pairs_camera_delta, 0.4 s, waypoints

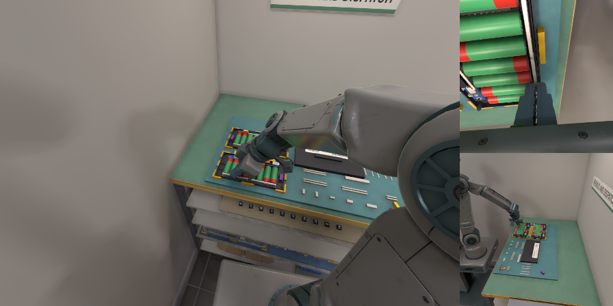R 16 63 599, -49 52 70, -26 68 -69, 2. Base. Camera 515, 0 -70 -72

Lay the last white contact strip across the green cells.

position x=+0 y=-4 z=-4 grip=+15
